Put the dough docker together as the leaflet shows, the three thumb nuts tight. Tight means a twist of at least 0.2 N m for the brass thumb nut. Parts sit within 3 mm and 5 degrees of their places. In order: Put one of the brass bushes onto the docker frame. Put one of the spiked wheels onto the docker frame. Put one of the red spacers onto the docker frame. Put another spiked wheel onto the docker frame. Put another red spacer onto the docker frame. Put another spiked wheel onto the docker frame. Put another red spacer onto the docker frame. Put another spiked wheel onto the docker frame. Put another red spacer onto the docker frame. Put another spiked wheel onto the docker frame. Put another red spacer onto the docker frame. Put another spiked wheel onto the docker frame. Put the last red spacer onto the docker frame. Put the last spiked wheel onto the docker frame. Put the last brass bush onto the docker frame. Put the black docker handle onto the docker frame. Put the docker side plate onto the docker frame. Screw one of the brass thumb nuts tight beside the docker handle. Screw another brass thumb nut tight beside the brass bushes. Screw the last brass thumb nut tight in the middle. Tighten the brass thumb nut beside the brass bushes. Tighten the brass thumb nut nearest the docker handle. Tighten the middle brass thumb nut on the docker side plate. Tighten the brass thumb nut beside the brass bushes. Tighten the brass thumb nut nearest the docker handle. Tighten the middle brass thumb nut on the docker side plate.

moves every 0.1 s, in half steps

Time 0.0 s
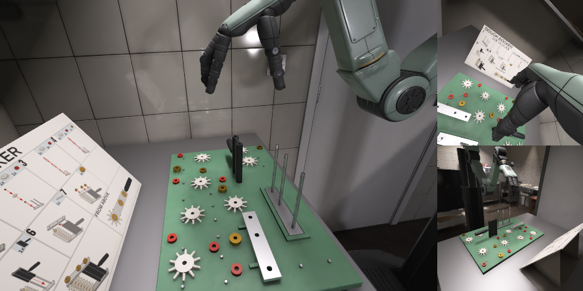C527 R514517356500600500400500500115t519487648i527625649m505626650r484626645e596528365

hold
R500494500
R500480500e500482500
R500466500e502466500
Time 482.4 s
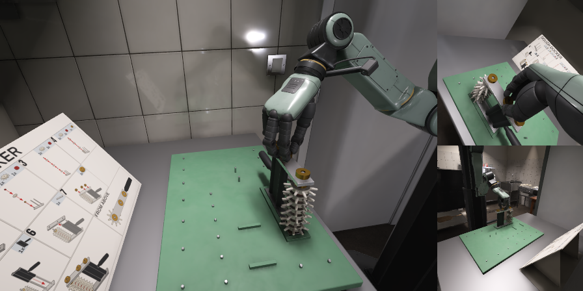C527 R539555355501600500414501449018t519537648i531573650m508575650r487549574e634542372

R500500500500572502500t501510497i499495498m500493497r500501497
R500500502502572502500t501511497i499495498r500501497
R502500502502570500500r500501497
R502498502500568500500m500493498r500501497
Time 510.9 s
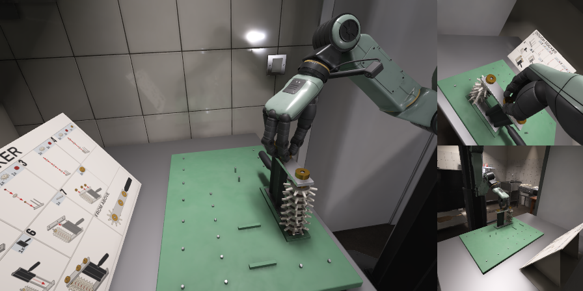C527 R539556355500600500412500453014t519539648i530572650m507574650r487552567e637542372

R500498500502522500500
R500498500500522500500
R500500502500524500500
R500498500500524500500
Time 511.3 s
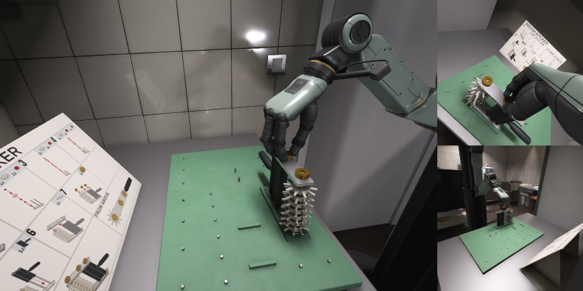C527 R539556355500600500406500467014t519540648i531572650m507574650r487552567e640542372

R500498500500522500500
R500498500500522502500
R500498500500522500500
R500498500500522500500
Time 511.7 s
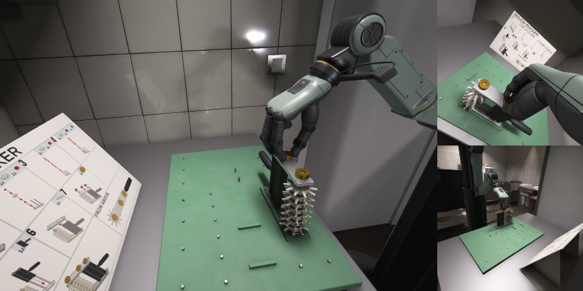C527 R539556355500600500401500484014t519540648i531572650m507574650r487552567e641542372

R500498502500522500500
R500498502500522500500t504536484i497481492
R500498502502522500500
R500498502502522500500
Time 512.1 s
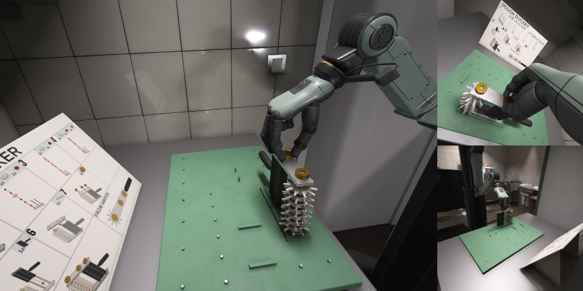C527 R539556355500600500400500503014t519540648i532571650m507574650r487552567e642542372

R500498500500522500500
R500498500500524500500
R500498502500524500500
R500498502500522500500
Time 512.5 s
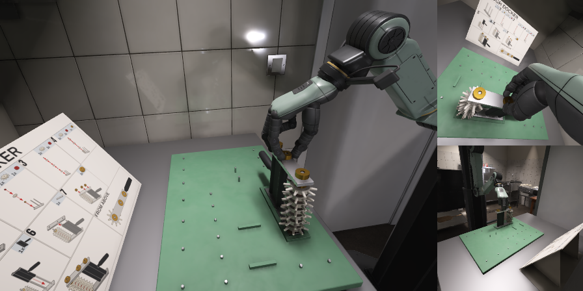C527 R539556355500600500402500521013t518540648i532571649m507574650r487552567e641542372

R500498502500522500500
R500498502500522500500
R500498502500522500500
R500498502500522498500
